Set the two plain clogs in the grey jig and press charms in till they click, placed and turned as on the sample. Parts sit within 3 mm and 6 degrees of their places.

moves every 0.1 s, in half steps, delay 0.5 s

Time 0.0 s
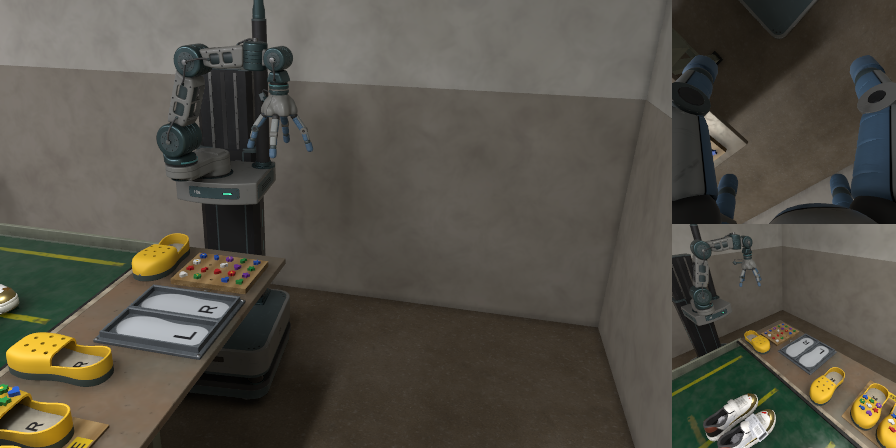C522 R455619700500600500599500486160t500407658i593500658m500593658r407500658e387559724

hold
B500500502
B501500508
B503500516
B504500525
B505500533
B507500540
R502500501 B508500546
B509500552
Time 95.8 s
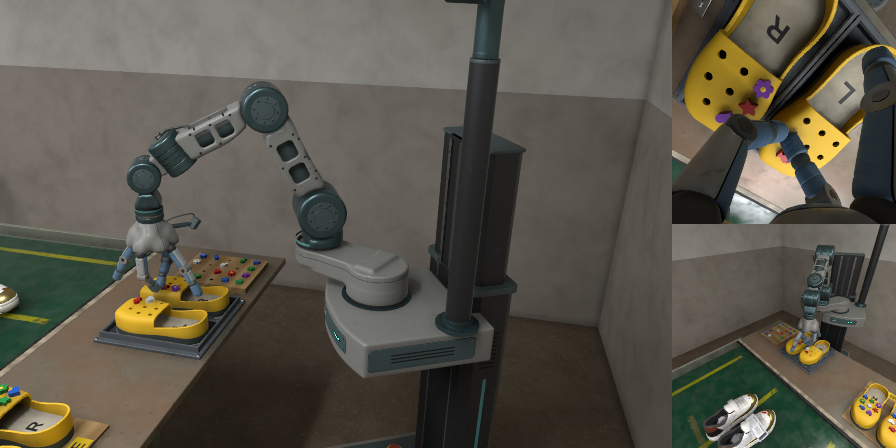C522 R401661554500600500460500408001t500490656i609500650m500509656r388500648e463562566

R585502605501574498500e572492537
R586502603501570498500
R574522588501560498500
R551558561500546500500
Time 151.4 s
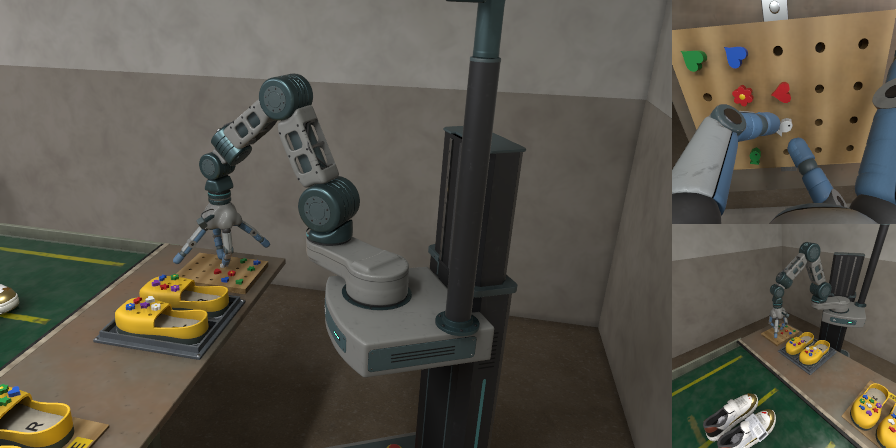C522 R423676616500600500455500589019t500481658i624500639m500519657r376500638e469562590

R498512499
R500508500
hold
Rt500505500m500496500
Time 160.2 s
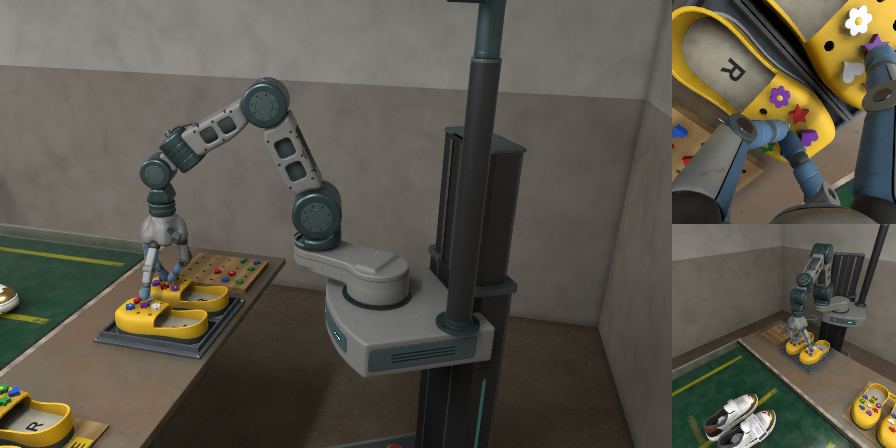C522 R399665567500600500403500523000t500492657i603500653m500506657r397500653e461561568

R568502608501506498500i507500494
R567502606500506500500i505500496
R567502606500506500500
R567502606501506498500
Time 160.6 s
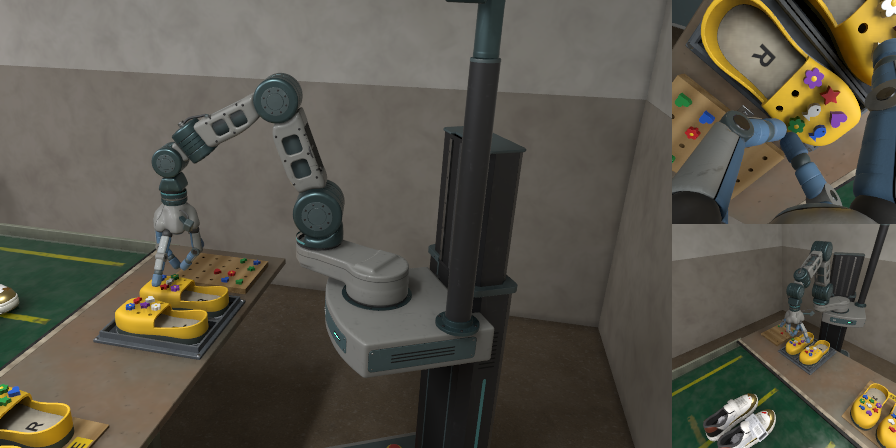C522 R406661578500600500403500524003t500488656i613500647m500510656r388500648e468559572

R562512600501506498500
R545542574
R528570545500504500500
R512568518
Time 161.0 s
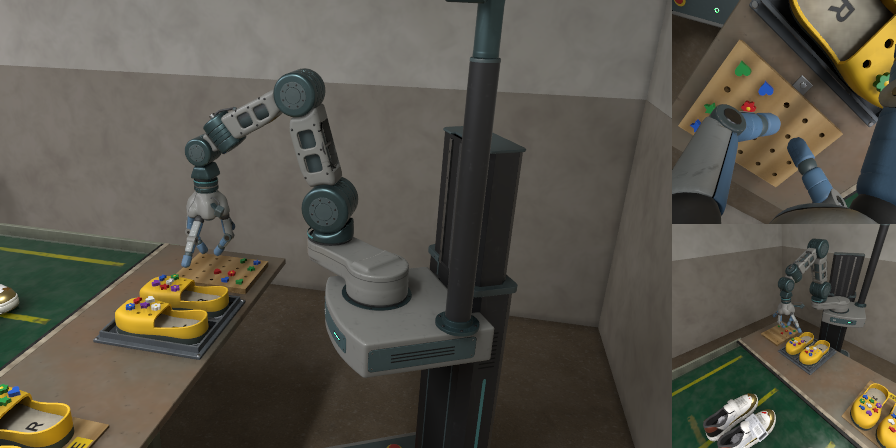C522 R420661600500600500404500529018t500481657i623500639m500519657r377500638e479558583

R505548503
R501524498
hold
R498500499
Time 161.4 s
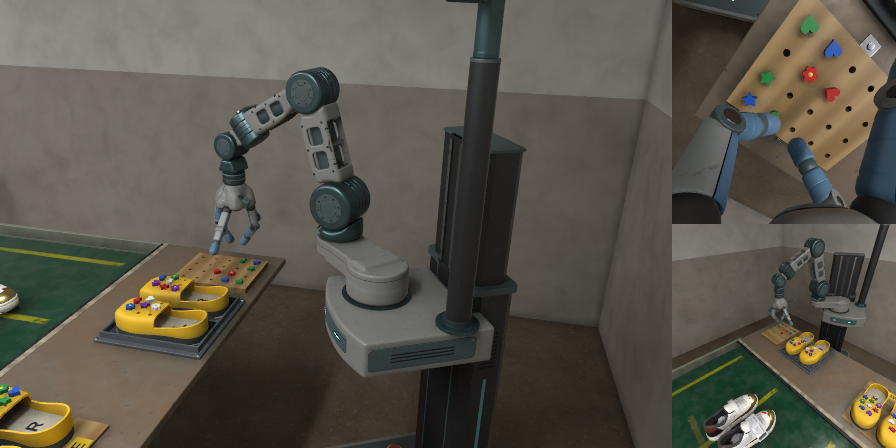C522 R433665621500600499405501532018t500481657i624500638m500519657r376500638e484559591

hold
hold
R499506502
R499514502
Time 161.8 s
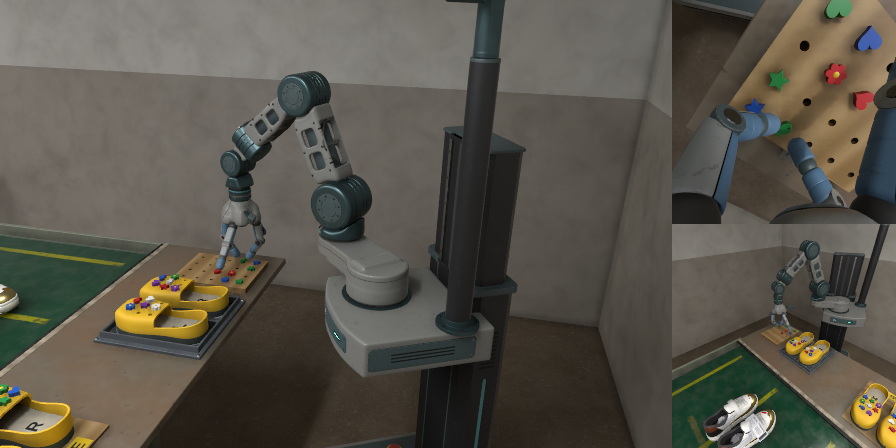C522 R435676623501600499406501533018t500481657i624500638m500519657r376500638e479561595

R497516501
R498514499
R500508500
hold
Rt500504500m500496500
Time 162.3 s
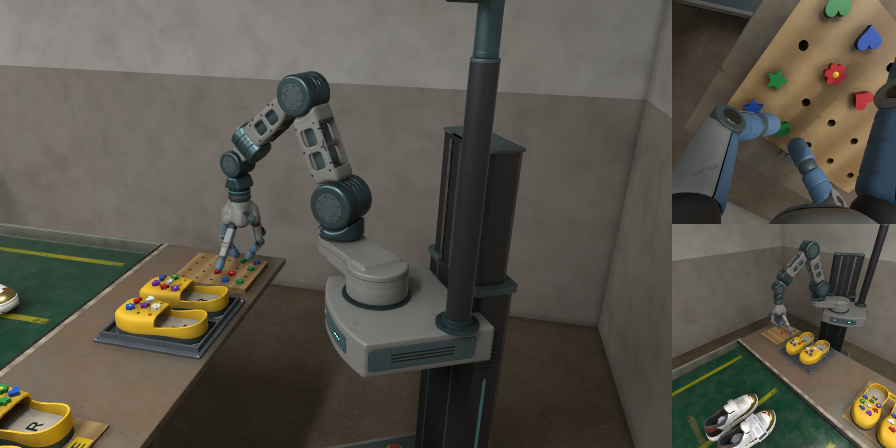C522 R435677623500600499406500533018t500481657i624500638m500519657r376500638e478562596

hold
Rt500504500m500496500
Rt500504500m500496500
Rt500505500m500496500
